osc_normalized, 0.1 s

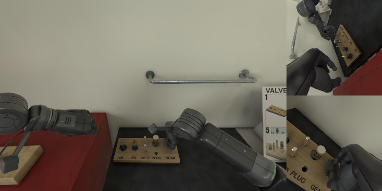R 571 -29 52, 2 0 -100, 98 21 2, 10, tips 17 29 107, 18 63 108, 6 45 63, -10 43 56, -22 42 51. L 470 264 167, 56 12 -82, -21 98 0, 9, tips 15 -30 124, 15 -64 126, 7 -44 74, -10 -40 66, -21 -39 60. Base. Head 9 20. Camera 165 16 500, 86 14 -48, 15 -99 -2

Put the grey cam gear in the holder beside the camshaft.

[0.000, 0.000, -0.009, 0.000, 0.000, 0.000, 1.00, 0.000, 0.000, 0.000, 0.000, 0.000, 0.000, 0.000, 0.000, 0.000, 0.000, 0.000, 0.000, 0.000, 0.000, 0.000, 0.000, 0.000, 0.000, 0.000, 0.000, 0.000, 0.81, 0.000, 0.000, 0.000, 0.000, 0.000, 0.000, 0.000, 0.000, 0.000, 0.000, 0.000, 0.000, 0.000, 0.000, 0.000, 0.000, 0.000, 0.000, 0.000, 0.000]
